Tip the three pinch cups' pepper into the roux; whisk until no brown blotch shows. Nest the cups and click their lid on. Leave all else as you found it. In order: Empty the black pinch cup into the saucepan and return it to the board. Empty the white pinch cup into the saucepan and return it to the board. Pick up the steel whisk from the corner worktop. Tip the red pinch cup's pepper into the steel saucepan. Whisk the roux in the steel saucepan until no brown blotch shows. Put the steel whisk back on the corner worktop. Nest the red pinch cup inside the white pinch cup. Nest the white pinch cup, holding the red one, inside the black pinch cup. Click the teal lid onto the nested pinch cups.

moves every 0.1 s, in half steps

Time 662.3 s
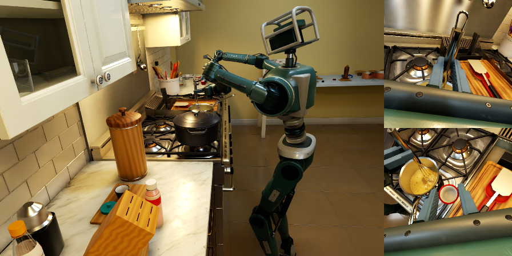C522 R515596695445571455437500578036e617568697 L500602654414518547548500588016e524557566

L515500437
L538498449
L558498471
L564498495
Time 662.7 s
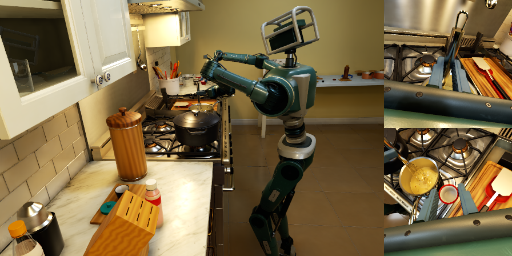C522 R515596695445571455437500578036e616568697 L506602644414518547548500588016e522554561

L562500523
L550500544
L525502560
L499502564
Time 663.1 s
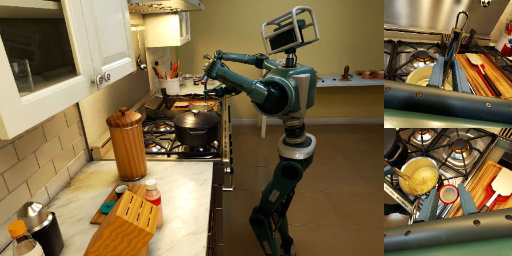C522 R516596695445571456437500578036e616568697 L516602651413518547547500588016e528556571

L473500556
L451500542
L439500517
L433500491
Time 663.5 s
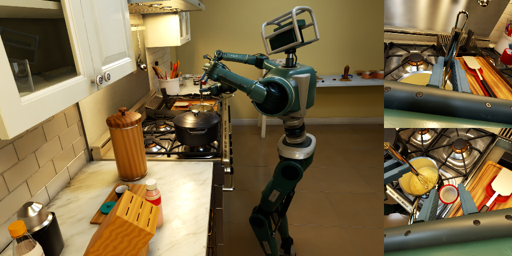C522 R515596695445571456437500578036e617568697 L507602660413518547548500588016e529559573

L445498464
L460498451
L479498464
hold
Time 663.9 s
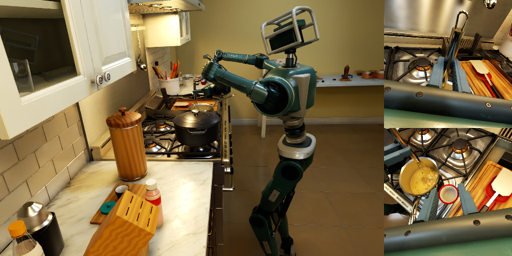C522 R515596695445571455437500578036e616568697 L499602653414518547548500588016e523557565

hold
hold
hold
hold
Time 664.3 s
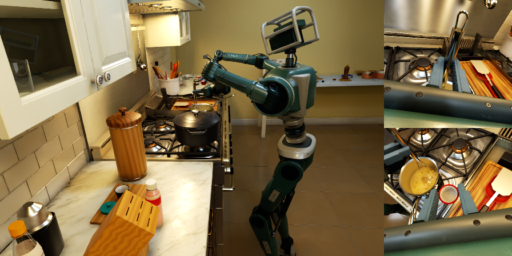C522 R515596695445571455437500578036e617568697 L499602653414518547548500588016e523557565

hold
hold
L510500473
L522498448
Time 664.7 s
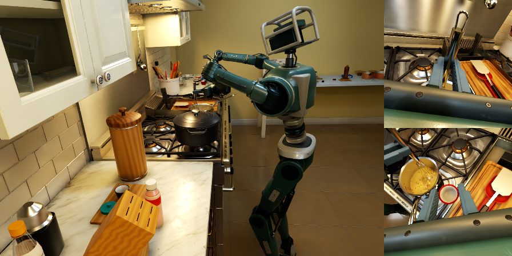C522 R515596696445571455437500578036e617568697 L499602651414518547548500588016e523556564

L540498447
L555498467
L564500497
L562500521
